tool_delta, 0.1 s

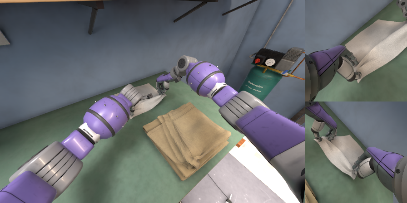R 55 428 551, -1 100 1, -83 -1 56, 0, tips 16 43 123, 21 58 126, 3 54 125, -13 49 122. L -120 482 450, 0 100 1, 49 1 -87, 30, tips 15 -28 123, 21 -70 125, 4 -76 125, -13 -71 122. Base. Head -18 42. Camera 496, 0 67 74, 100 0 0

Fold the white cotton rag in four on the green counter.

R499501500t503528485i498476489m501490495r500500500 L499500505499500500486t501492498i500506499m501505500r500503500 B500500500 E500499
